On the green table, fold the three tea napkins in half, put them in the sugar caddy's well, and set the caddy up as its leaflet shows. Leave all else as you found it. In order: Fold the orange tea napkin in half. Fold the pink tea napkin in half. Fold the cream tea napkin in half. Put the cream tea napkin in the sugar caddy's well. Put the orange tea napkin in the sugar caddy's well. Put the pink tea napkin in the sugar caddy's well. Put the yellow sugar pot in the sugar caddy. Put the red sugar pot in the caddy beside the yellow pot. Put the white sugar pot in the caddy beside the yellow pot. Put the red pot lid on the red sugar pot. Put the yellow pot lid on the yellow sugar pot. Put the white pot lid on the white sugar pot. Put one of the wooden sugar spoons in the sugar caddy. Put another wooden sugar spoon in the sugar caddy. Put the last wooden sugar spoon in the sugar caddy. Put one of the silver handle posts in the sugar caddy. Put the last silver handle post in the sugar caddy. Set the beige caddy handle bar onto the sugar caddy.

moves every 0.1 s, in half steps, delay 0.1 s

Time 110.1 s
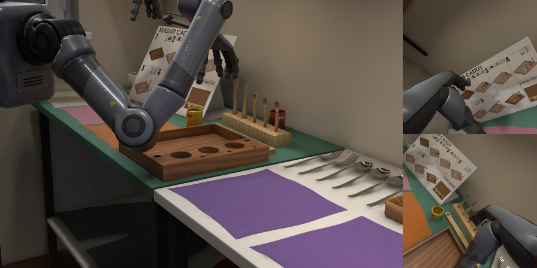C516 R510563611500600501557500582096t517487622i529606624m506607625r482607621e466583546 L455534712499600500443499418096t517513622i529394623m506393625r482393621e354505706

hold
R500496500 L500494500
R500484500e500484500 L500482500e500484500
R500466500e500466500 L500468500e500466500
R498454500e502456500 L498456500e500456500
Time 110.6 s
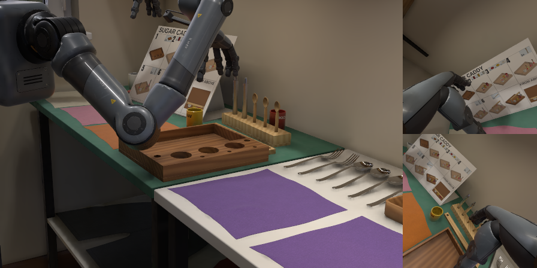C516 R510561611499600501557500582096t517487622i529606624m506607625r482607621e466582546 L455531712499600499443499418096t517513622i529394623m506393625r482393621e354504705

R498448500e506454501 L498448500e500456498
R500450500e506454501 L500450500e500456498
R500458500e500460500 L500458500e500458500
R500502500 L502500500
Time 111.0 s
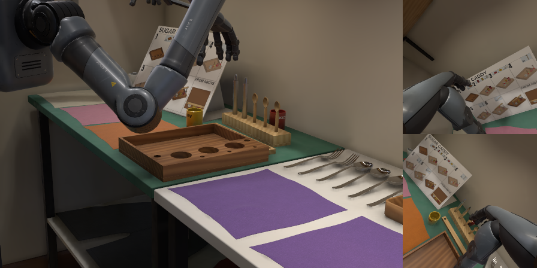C516 R510551611500600501557500582096t517487622i529606623m506607625r482607621e467572546 L455522712500600500443499418096t517513622i529394623m506393625r482393621e354494705

R504496501
hold
hold
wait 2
B498500494
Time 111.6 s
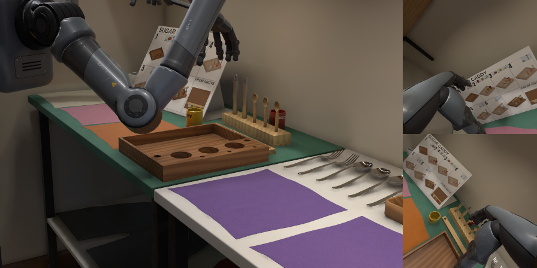C516 R510551611500600501557500582096t517487622i529606623m506607625r482607621e467572546 L455522712499600500443499418096t517513622i529394623m506393625r482393621e354495705

B492500482
Re497506508 B484501464
R502500490 L504498489 B477501448
R501500486 B472502437
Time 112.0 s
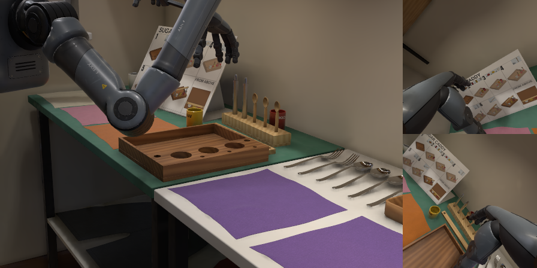C516 R508551598500600500563500578096t517487622i529606623m506607625r482607621e463572539 L460522703500600499437499422096t517513622i529394623m506393625r482393621e358494703

L499498492 B469502432
B468502430
B469502434
B472502440
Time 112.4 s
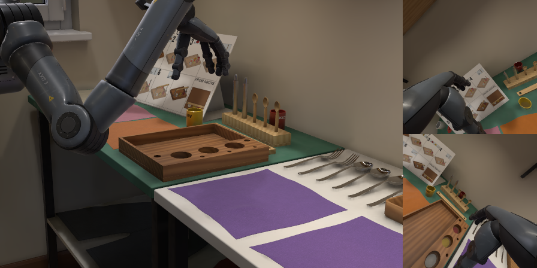C516 R497551556500600501577500563096t517487622i529606623m506607625r482607621e441573511 L472522668499600500422499437096t517513622i529394623m506393625r482393621e372494691

B476501449
R502500502 B482501463
L499500504 B490500479
R502500509 L501502508
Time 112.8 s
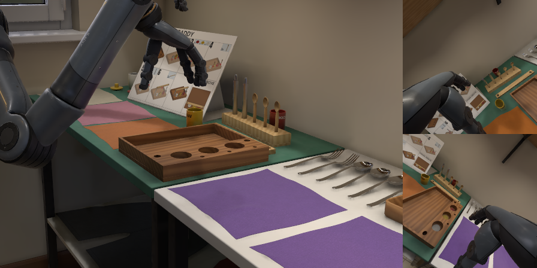C516 R484551529500600501586499552096t517487622i529606623m506607625r482607621e421573491 L475522644499600500414500448096t517513622i529394623m506393625r482393621e381494680

Re499494492 L502504511
hold
R500500500
hold
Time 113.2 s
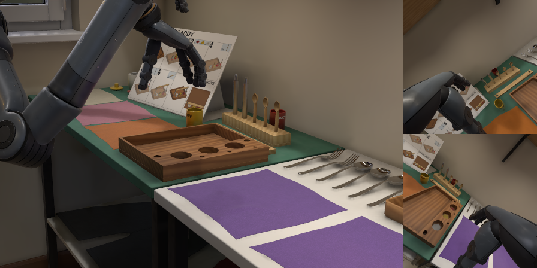C516 R485551531500600501586500551096t517487622i529606623m506607625r482607621e419572489 L476523646499600500414499449096t517513622i529394623m506393625r482393621e381495680

hold
hold
hold
L500500500
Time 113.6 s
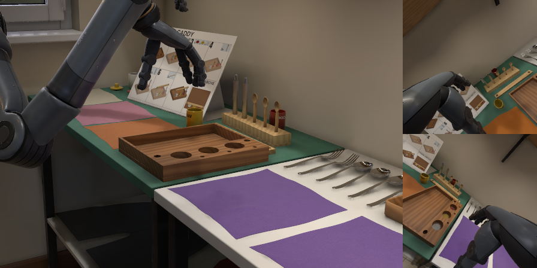C516 R484551530500600501586500551096t517487622i529606623m506607625r482607621e419572489 L476522645499600500414499449096t517513622i529394623m506393625r482393621e381495680

L499500494496500499500
L501502486491498496500
L502506478483498495500e497504506
L504508466475496493500e493502507
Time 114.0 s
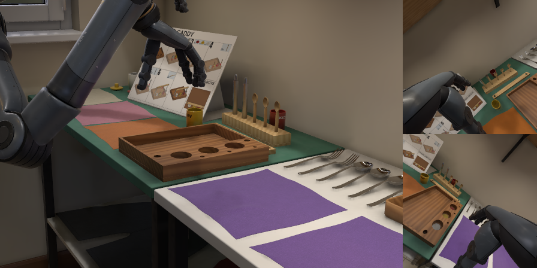C516 R484551530500600501586500551096t517487622i529606623m506607625r482607621e419572489 L476523643501600495415498448096t517513622i529394623m506393625r482393621e381495680

L502510456465494492500e494506509
L500508443457492490500e492510513
Re506506511 L499504437447488490500e489512516
R500500502 L497500430438484493500e487514518
